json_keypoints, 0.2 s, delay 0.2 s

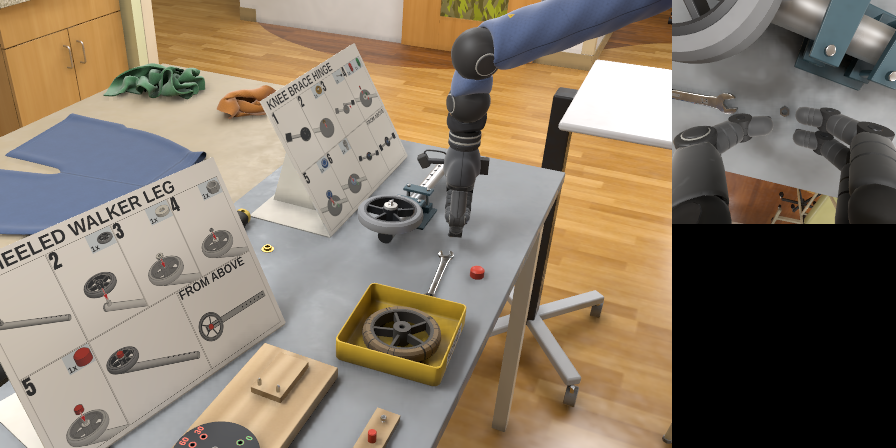R 716 -370 844, -1 0 -100, 48 -88 -1, 24, tips 0 -24 159, 15 23 160, -15 22 160. Base. Camera 115 740 1585, 55 -66 -51, -77 -64 1
{"arm": {"points": [717.0, -370.4, 963.5, 705.1, -351.0, 843.7, 726.4, -389.8, 843.4], "thumb": [0.0, -24.3, 158.7], "index": [15.2, 22.6, 160.3], "middle": [-15.2, 22.3, 160.2]}, "base": [0.0, 0.0, 0.000]}

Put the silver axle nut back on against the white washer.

{"arm": {"points": [717.0, -369.8, 954.7, 705.6, -352.0, 834.8, 726.0, -387.2, 834.6], "thumb": [0.0, -21.3, 158.3], "index": [15.2, 20.6, 159.8], "middle": [-15.2, 20.8, 159.7]}, "base": [0.1, 0.0, 0.000]}
